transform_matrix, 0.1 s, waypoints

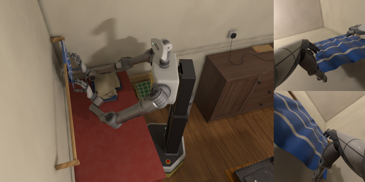R 824 -249 1114, 97 4 25, -25 -1 97, 104, tips 6 -39 115, 25 142 112, 7 143 112, -11 143 108. L 730 -45 1067, 96 -9 26, 26 -2 -97, 99, tips 9 6 134, 25 -109 136, 7 -109 135, -12 -109 131. Base. Camera 202 1149 2328, 2 -67 -74, -100 -4 0
right matrix: -0.038 -0.248 0.968 0.824 0.999 -0.007 0.037 -0.249 -0.002 0.969 0.248 1.114; gripper: 0.104; thumb: 0.006 -0.039 0.115; index: 0.025 0.142 0.112; middle: 0.007 0.143 0.112; ring: -0.011 0.143 0.108
left matrix: -0.090 0.256 0.962 0.730 -0.996 -0.020 -0.088 -0.045 -0.003 -0.966 0.257 1.067; gripper: 0.099; thumb: 0.009 0.006 0.134; index: 0.025 -0.109 0.136; middle: 0.007 -0.109 0.135; ring: -0.012 -0.109 0.131
base: 0.000 0.000 0.000

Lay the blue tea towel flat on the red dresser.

right matrix: -0.036 -0.237 0.971 0.841 0.999 -0.004 0.036 -0.249 -0.004 0.971 0.237 1.114; gripper: 0.103; thumb: 0.006 -0.040 0.114
left matrix: -0.082 0.269 0.960 0.751 -0.997 -0.022 -0.078 -0.047 0.000 -0.963 0.270 1.067; gripper: 0.098
base: 0.001 0.000 0.000
